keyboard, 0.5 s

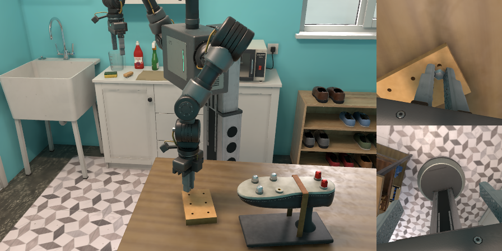R -311 328 1517, 0 100 0, -44 0 90, 110. L -8 669 964, 0 100 0, 58 0 81, 15. Camera 726, -1 42 91, 100 1 0

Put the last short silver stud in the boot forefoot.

L> d26 r105 s19 q46 x5
